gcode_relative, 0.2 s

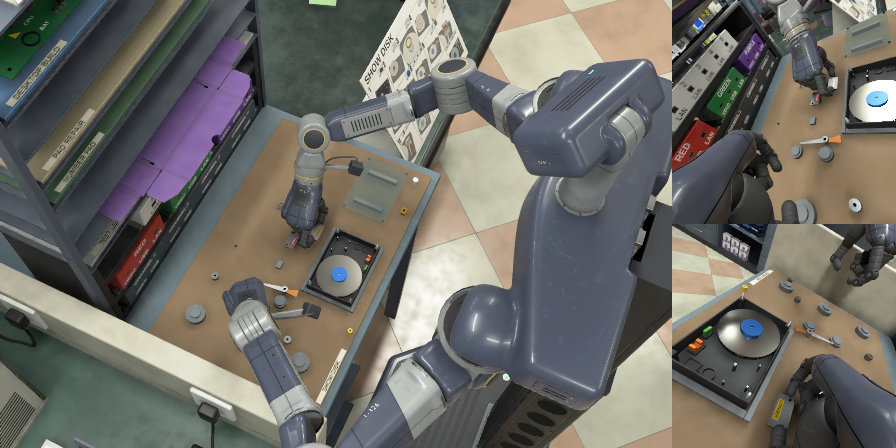R 468 -57 890, -19 -6 -98, -1 100 -6, 21, tips 17 21 107, 17 70 107, 6 45 65, -10 42 58, -22 41 52. L 469 198 984, 0 0 -100, -64 77 0, 21, tips 17 -21 107, 17 -72 108, 6 -44 74, -10 -41 66, -22 -39 59. Base. Camera 129 654 2359, 18 -45 -88, -91 -42 3

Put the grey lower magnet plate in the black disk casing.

T1 G91 G1 X0.0 Y0.0 Z0.0 A0.0 B0.0 C0.0 S18.2
T1 M100 (thumb) 0.4 -1.4 0.7
T1 M100 (index) -0.7 3.5 1.8
T2 G91 G1 X0.0 Y0.0 Z0.0 A0.0 B0.0 C0.0 S21.3
